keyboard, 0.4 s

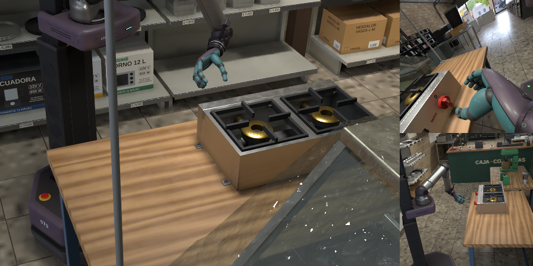R 94 1004 1817, 35 42 -84, -92 -2 -40, 59, tips 15 9 124, 22 84 125, 4 84 125, -13 84 122, -27 87 109. Base. Camera 1126, 2 56 83, 100 -4 0

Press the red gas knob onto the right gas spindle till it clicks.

esc
